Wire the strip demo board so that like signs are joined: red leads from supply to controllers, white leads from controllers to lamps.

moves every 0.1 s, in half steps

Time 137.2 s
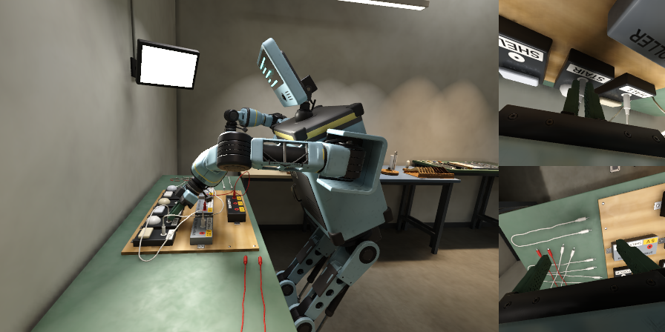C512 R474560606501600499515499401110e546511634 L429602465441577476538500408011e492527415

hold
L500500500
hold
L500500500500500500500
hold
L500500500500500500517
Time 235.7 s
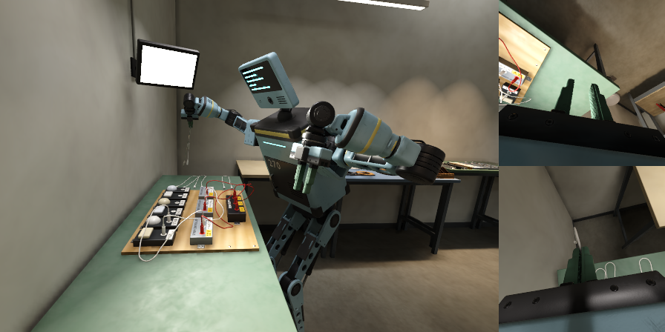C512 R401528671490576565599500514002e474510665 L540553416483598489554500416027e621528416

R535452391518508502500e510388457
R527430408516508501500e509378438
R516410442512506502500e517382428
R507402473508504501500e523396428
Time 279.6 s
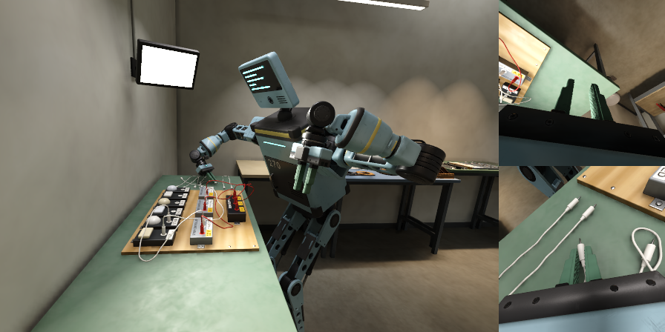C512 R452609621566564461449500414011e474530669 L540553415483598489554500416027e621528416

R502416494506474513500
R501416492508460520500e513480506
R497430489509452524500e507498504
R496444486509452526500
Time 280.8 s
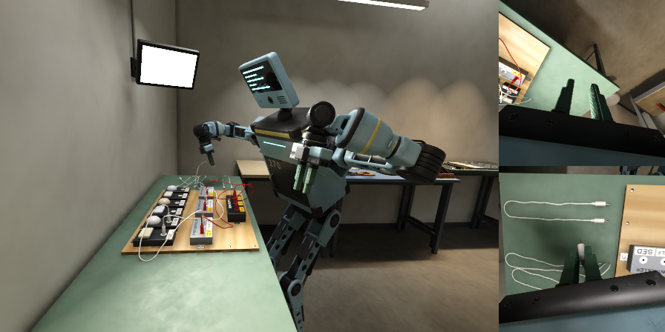C512 R449579610530594514541501409011e473529668 L540553415483598489554500416027e621528416

R492488466484452522500
R493490464483452522500
R493492462481452519500
R493492462479452519500
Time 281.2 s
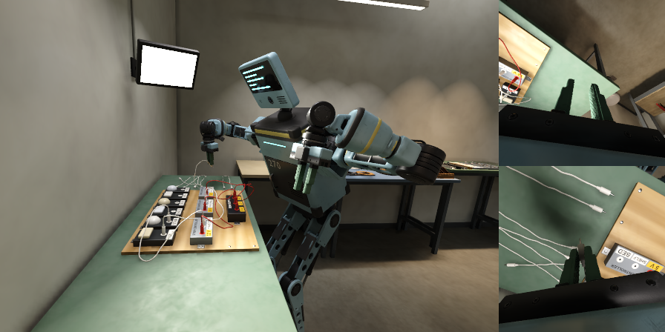C512 R447577601507599508574500433011e473529668 L540553415483598489554500416027e621528416

R494494460478452516500
R496494459476452515500
R498496460475452513500
R498498460474450510500
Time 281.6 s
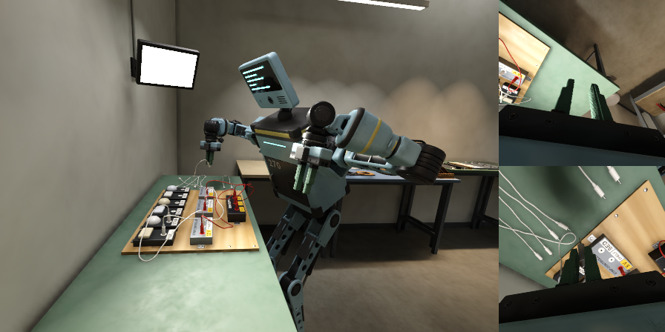C512 R446576593496599490593501463011e476525670 L540553415483598489554500416027e621528416

R500500460473450506500
R500500460473452504500
R502502461472452502500
R504504461473450500500
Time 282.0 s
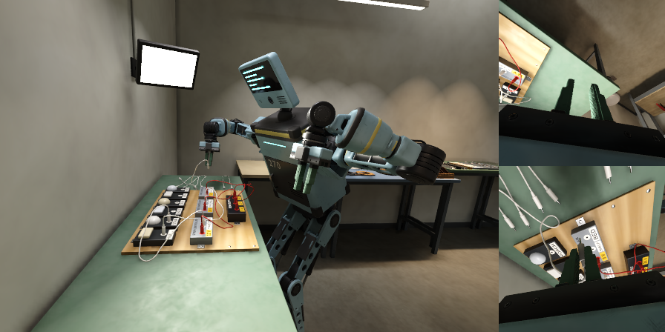C512 R446576584500595469600500499011e479524671 L540553415483598489554500416027e621528416

R503506463473450498500
R505510464472452495500
R507514466473452491500
R508520469474452490500
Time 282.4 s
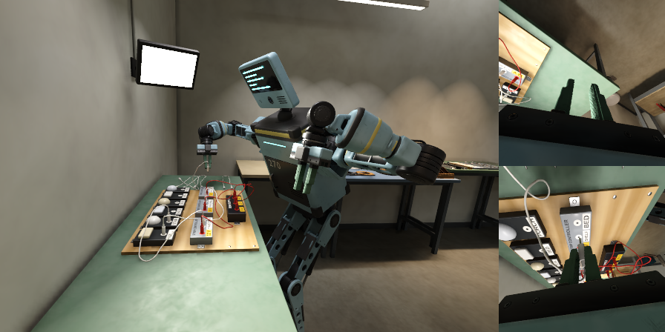C512 R448578576517587453594500534011e475527670 L540553415483598489554500416027e621528416

R509528473476454490500
R509536480480458489500
R504544487488472492500
R501552490495486496500
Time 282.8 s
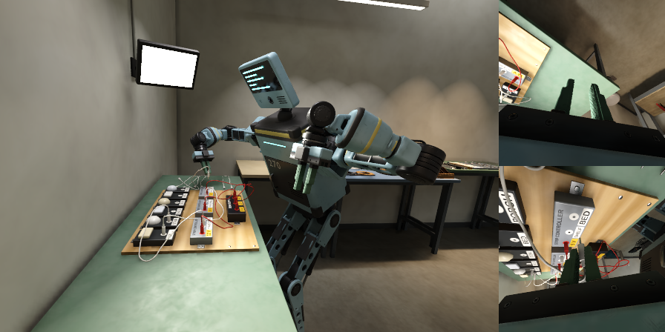C512 R449584572537578449581500559011e469535665 L540553415483598489554500416027e621528416

R502542494
R501528498
R500514500
hold
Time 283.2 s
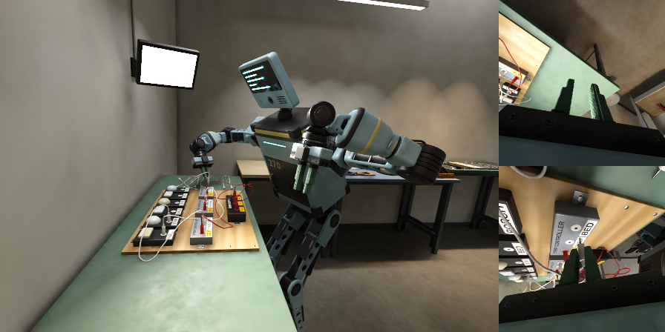C512 R449592571539577450579500561011e467538664 L540553415483598489554500416027e621528416

hold
hold
hold
hold
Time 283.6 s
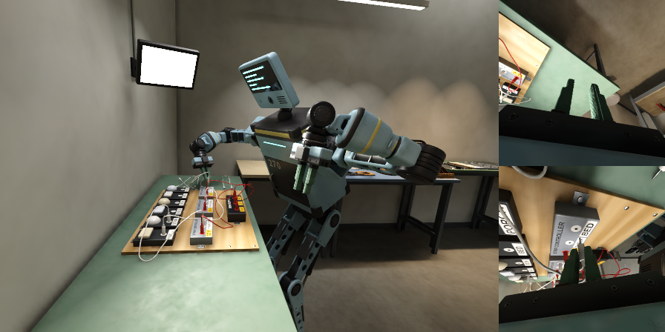C512 R449592571539577450579500561011e467538664 L540553415483598489554500416027e621528416

hold
hold
R496504501
R493508502
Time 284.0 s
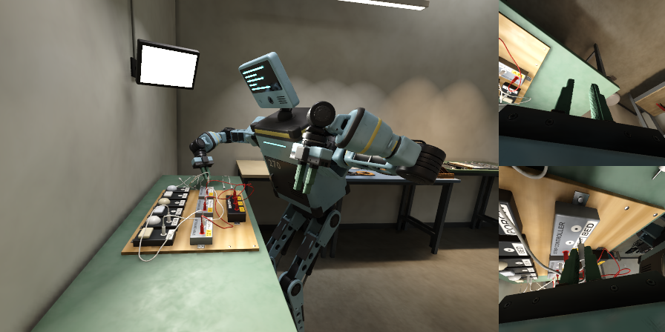C512 R449592571539577450579500561011e467538664 L540553415483598489554500416027e621528416

R493510502
R495510503
R497512501
R497512501
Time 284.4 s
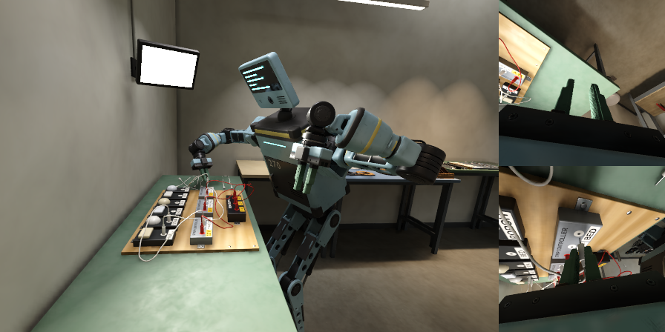C512 R448594571539577450579500561011e467539663 L540553415483598489554500416027e621528416

R500512500
R500512500
R500512500
R500512500
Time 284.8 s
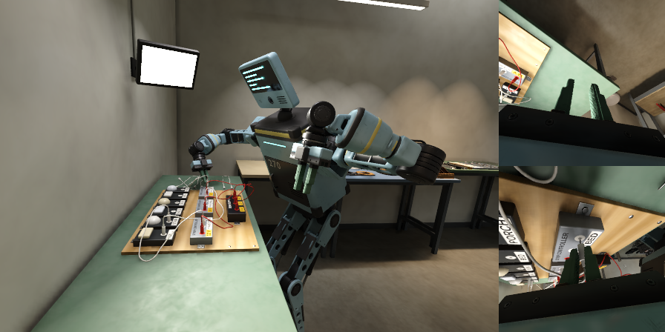C512 R448596571539577449579500561011e467540663 L540553415483598489554500416027e621528416

R500512500500500500500
hold
hold
R499504502
hold
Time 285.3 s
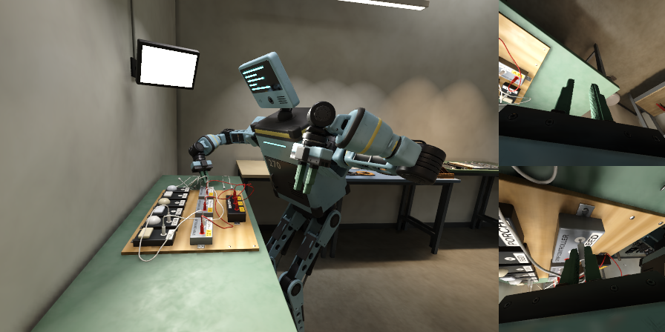C512 R448597571539576449579500561011e467540663 L540553415483598489554500416027e621528416

R499510502
R499516502
R499520502
R499522502
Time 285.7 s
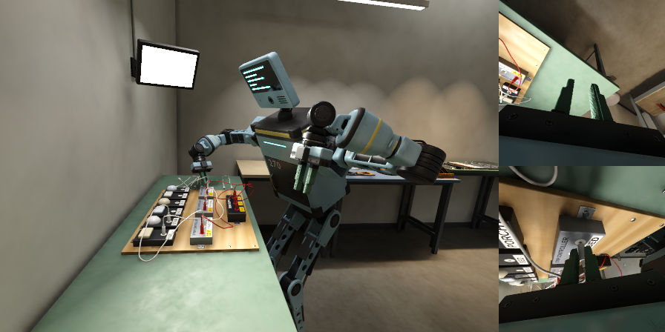C512 R448599571539576448579501561011e467540663 L541553415483598489554500416027e621528416

R499526502
R499530502
hold
hold
